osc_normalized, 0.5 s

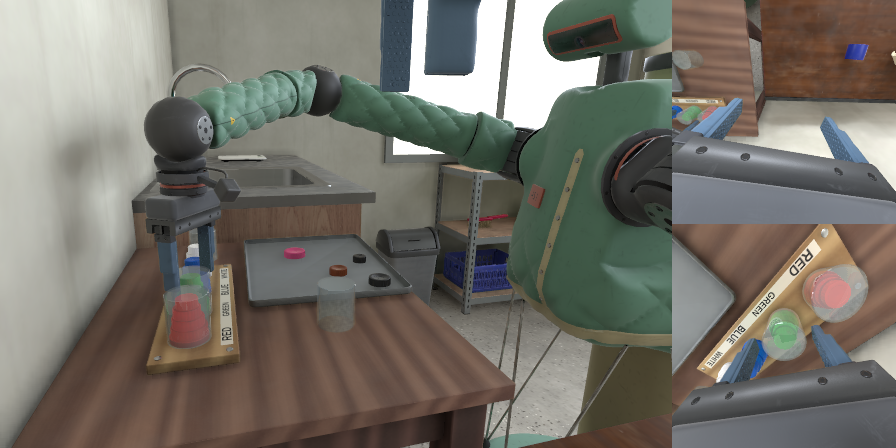R 798 176 79, 0 0 -100, 35 94 0, 74. L 559 522 334, 0 0 -100, 0 100 0, 110. Camera 622 776 301, -7 -97 -24, -100 6 1

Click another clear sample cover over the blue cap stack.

[-0.403, 0.033, 0.196, -0.001, -0.001, 0.161, -0.35, 0.000, 0.000, 0.000, 0.000, 0.000, 0.000, -1.00]
